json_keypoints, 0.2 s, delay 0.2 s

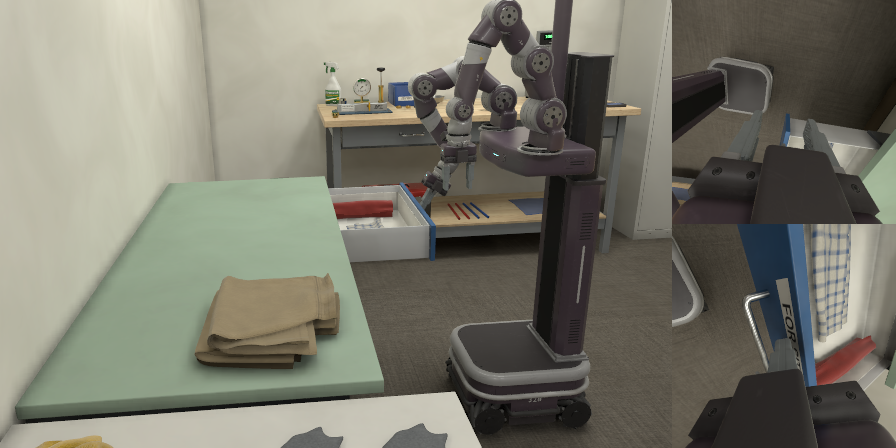R 328 -191 98, 50 0 -86, 86 -1 50, 0. L 319 220 289, -2 0 -100, 100 -1 -2, 60. Base. Camera 816 1897 759, -7 -94 -32, -100 9 -2
{"right": {"points": [267.2, -190.8, 202.0, 319.1, -191.2, 93.3, 336.3, -191.3, 103.4]}, "left": {"points": [321.2, 220.4, 408.6, 359.5, 219.7, 288.0, 279.1, 220.2, 289.2]}, "base": [0.0, 0.0, 0.000]}

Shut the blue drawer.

{"right": {"points": [276.5, -191.0, 198.6, 332.8, -191.6, 92.1, 349.8, -191.7, 103.0]}, "left": {"points": [320.5, 220.3, 408.8, 358.7, 219.6, 288.2, 278.4, 220.1, 289.5]}, "base": [-0.2, 0.0, 0.000]}
